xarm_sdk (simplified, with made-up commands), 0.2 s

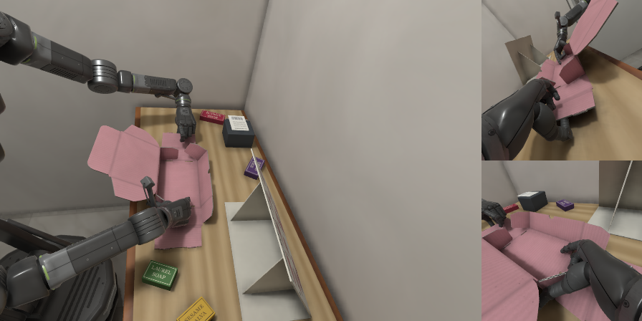R 494 77 23, -31 62 -72, 91 41 -4, 78, tips 35 -21 114, 24 101 126, 6 44 74, -10 41 66, -20 39 59. L 471 407 28, 2 -32 -95, -30 90 -31, 25, tips 17 -19 107, 16 -74 108, 6 -44 74, -10 -40 66, -21 -39 60. Base. Camera 576 -461 716, 14 75 -65, 98 -2 19
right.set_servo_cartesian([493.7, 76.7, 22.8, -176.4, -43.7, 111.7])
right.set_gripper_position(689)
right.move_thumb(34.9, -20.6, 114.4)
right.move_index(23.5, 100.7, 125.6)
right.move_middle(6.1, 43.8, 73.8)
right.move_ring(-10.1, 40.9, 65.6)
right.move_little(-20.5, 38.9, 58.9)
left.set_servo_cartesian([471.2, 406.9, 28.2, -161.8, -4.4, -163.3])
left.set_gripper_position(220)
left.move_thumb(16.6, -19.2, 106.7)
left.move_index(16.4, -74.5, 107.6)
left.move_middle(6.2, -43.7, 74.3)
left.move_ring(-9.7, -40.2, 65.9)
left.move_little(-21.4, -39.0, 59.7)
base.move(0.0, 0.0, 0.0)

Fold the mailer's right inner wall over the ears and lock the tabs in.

right.set_servo_cartesian([487.5, 79.1, 5.7, -172.3, -43.2, 109.1])
right.set_gripper_position(553)
right.move_thumb(36.0, -15.1, 116.9)
right.move_index(17.1, 100.6, 125.1)
right.move_ring(-9.4, 40.3, 65.6)
right.move_little(-20.8, 39.3, 59.7)
left.set_servo_cartesian([475.2, 393.6, 28.2, -158.2, -5.7, -161.4])
left.set_gripper_position(219)
left.move_thumb(16.7, -19.8, 106.2)
left.move_index(16.4, -74.4, 107.2)
left.move_middle(6.2, -43.7, 74.9)
left.move_ring(-9.7, -39.5, 65.9)
left.move_little(-20.8, -39.0, 59.9)
